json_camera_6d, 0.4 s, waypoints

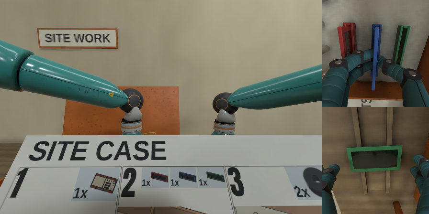R 198 224 360, -1 100 9, -100 -1 -1, 126, tips 0 -72 145, 12 71 146, -12 70 147. L -84 215 333, 1 100 8, 1 8 -100, 0, tips 0 8 145, 12 -9 146, -12 -9 145. Base. Head 0 5. Camera 307, 0 -100 -9
{"right": {"position": [0.198, 0.224, 0.360], "rotation": [0.014, 0.085, -0.996, -1.000, -0.009, -0.015], "gripper": 0.126, "thumb": [0.000, -0.072, 0.145], "index": [0.012, 0.071, 0.146], "middle": [-0.012, 0.070, 0.147]}, "left": {"position": [-0.084, 0.215, 0.333], "rotation": [1.000, -0.011, 0.008, 0.009, 0.084, -0.996], "gripper": 0.000, "thumb": [0.000, 0.008, 0.145], "index": [0.012, -0.009, 0.146], "middle": [-0.012, -0.009, 0.145]}, "base": [0.000, 0.000, 0.000], "head": [0.002, 0.088]}

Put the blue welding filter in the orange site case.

{"right": {"position": [0.198, 0.224, 0.360], "rotation": [0.014, 0.085, -0.996, -1.000, -0.009, -0.015], "gripper": 0.125, "thumb": [0.000, -0.072, 0.145], "index": [0.012, 0.071, 0.146], "middle": [-0.012, 0.070, 0.147]}, "left": {"position": [-0.084, 0.223, 0.335], "rotation": [1.000, -0.011, 0.008, 0.009, 0.085, -0.996], "gripper": 0.000, "thumb": [0.000, -0.010, 0.134], "index": [0.012, 0.008, 0.139], "middle": [-0.012, 0.006, 0.138]}, "base": [0.000, 0.000, 0.000], "head": [0.002, 0.090]}
